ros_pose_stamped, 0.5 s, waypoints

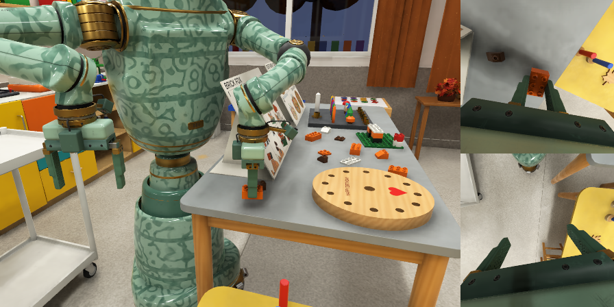R 334 -388 851, -1 0 -100, 68 74 0, 110. L 482 -82 782, 0 0 -100, 69 -73 0, 30. Base. Camera 924 -548 1110, -70 63 -35, 67 74 -1
right_pose: {position: {x: 0.3341, y: -0.3880, z: 0.8512}, orientation: {x: -0.363, y: -0.932, z: 0.000, w: 0.004}}
right_gripper: {position: 0.1100}
left_pose: {position: {x: 0.4823, y: -0.0823, z: 0.7824}, orientation: {x: -0.929, y: -0.370, z: -0.001, w: 0.000}}
left_gripper: {position: 0.0303}
base: {forward: 0.0000, left: 0.0000, turn_left: 0.000}

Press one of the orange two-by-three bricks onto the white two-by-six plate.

right_pose: {position: {x: 0.3350, y: -0.3872, z: 0.8510}, orientation: {x: -0.360, y: -0.933, z: 0.000, w: 0.003}}
left_pose: {position: {x: 0.5036, y: 0.0206, z: 0.8166}, orientation: {x: -0.974, y: -0.225, z: 0.000, w: 0.004}}
left_gripper: {position: 0.0000}
base: {forward: -0.0002, left: 0.0003, turn_left: 0.000}
